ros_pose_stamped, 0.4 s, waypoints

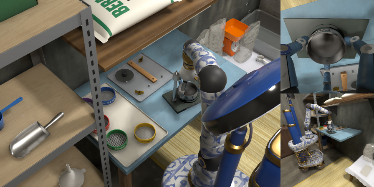R 373 -248 811, 0 -1 -100, 71 70 -1, 85, tips 0 -54 147, 43 24 147, -41 23 147. Base. Camera -276 771 2091, 46 -49 -74, -74 -68 0
pose: {position: {x: 0.3730, y: -0.2483, z: 0.8112}, orientation: {x: 0.387, y: 0.922, z: -0.004, w: 0.000}}
gripper: {position: 0.0845}
thumb: {thumb_x: 0.0000, thumb_y: -0.0538, thumb_z: 0.1468}
index: {index_x: 0.0434, index_y: 0.0242, index_z: 0.1465}
middle: {middle_x: -0.0413, middle_y: 0.0232, middle_z: 0.1466}
base: {forward: 0.0000, left: 0.0000, turn_left: 0.000}

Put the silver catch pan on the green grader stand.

pose: {position: {x: 0.3728, y: -0.2487, z: 0.8035}, orientation: {x: 0.387, y: 0.922, z: -0.004, w: 0.001}}
gripper: {position: 0.0696}
thumb: {thumb_x: 0.0000, thumb_y: -0.0361, thumb_z: 0.1450}
index: {index_x: 0.0191, index_y: 0.0096, index_z: 0.1406}
middle: {middle_x: -0.0174, middle_y: 0.0099, middle_z: 0.1408}
base: {forward: 0.0000, left: 0.0001, turn_left: 0.000}
